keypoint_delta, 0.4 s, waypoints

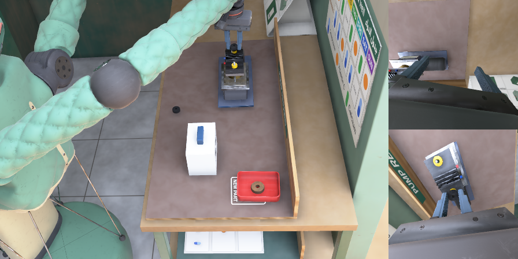R 43 935 1231, 0 100 0, -98 0 22, 25. L -32 888 1423, 0 100 0, 31 0 95, 110. Camera 1125, -7 73 68, 100 9 0

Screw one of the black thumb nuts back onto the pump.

R500500500512500497488499502 L500500500500500500500500500
